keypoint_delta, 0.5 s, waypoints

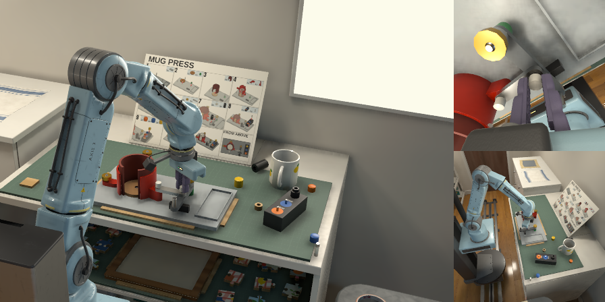R -80 818 1366, 0 100 1, 68 1 -73, 15. Base. Camera 1762, 2 46 89, 100 -5 0

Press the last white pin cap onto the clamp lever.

R500512500510500489490500511
